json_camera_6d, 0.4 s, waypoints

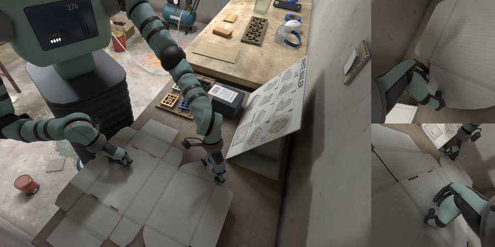R -232 144 749, -4 66 75, 96 24 -16, 9, tips 12 23 86, 15 54 87, 5 37 61. L 85 168 724, -19 52 84, -61 -73 31, 30, tips 13 -10 91, 13 -69 92, 5 -37 62. Base. Camera 665, 6 -66 -75
{"right": {"position": [-0.232, 0.144, 0.749], "rotation": [0.283, -0.708, 0.647, 0.958, 0.240, -0.157], "gripper": 0.009, "thumb": [0.012, 0.023, 0.086], "index": [0.015, 0.054, 0.087], "middle": [0.005, 0.037, 0.061]}, "left": {"position": [0.085, 0.168, 0.724], "rotation": [-0.772, 0.450, -0.449, -0.608, -0.730, 0.314], "gripper": 0.030, "thumb": [0.013, -0.010, 0.091], "index": [0.013, -0.069, 0.092], "middle": [0.005, -0.037, 0.062]}, "base": [0.000, 0.000, 0.000]}

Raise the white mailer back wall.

{"right": {"position": [-0.233, 0.152, 0.758], "rotation": [0.285, -0.706, 0.648, 0.957, 0.248, -0.151], "gripper": 0.017, "thumb": [0.014, 0.019, 0.091], "index": [0.014, 0.060, 0.092], "middle": [0.005, 0.037, 0.061]}, "left": {"position": [0.071, 0.163, 0.729], "rotation": [-0.774, 0.447, -0.449, -0.605, -0.732, 0.313], "gripper": 0.030, "thumb": [0.012, -0.010, 0.091], "index": [0.012, -0.069, 0.092], "middle": [0.005, -0.037, 0.062]}, "base": [0.000, 0.000, 0.000]}
